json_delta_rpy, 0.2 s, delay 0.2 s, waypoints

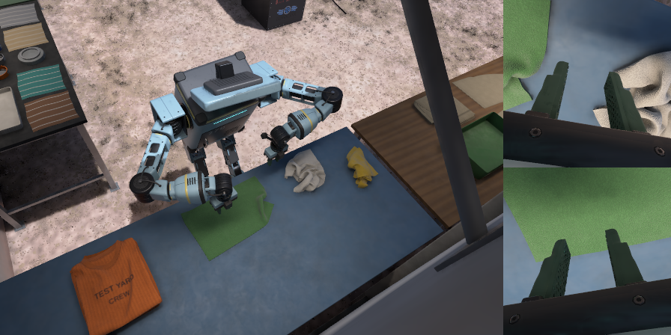R 456 -208 983, -1 0 -100, -6 100 0, 37. L 335 145 948, -3 -2 -100, -6 100 -2, 38. Base. Camera 1053 -529 2323, -45 34 -83, 53 85 6

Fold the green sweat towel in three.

{"right": {"position": {"x": 12.5, "y": 46.3, "z": -13.1}, "rotation": {"roll": 0.2, "pitch": -0.1, "yaw": -0.1}}, "left": {"position": {"x": -9.2, "y": -22.8, "z": -9.9}, "rotation": {"roll": 0.7, "pitch": 2.9, "yaw": 0.5}}, "base": {"forward": -0.3, "left": -0.7, "turn_left": 0.0}}
